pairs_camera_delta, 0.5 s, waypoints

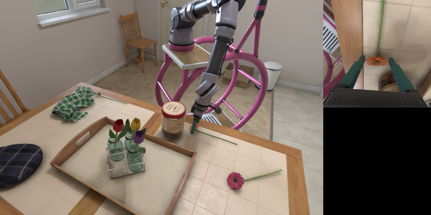R 175 104 956, -10 76 64, -45 54 -71, 67. Camera 1435, 1 -79 -61

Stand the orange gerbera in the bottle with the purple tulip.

position x=+3 y=-16 z=-26 rotation rx=+0.2 ry=+0.1 rz=+0.0 grip=-2
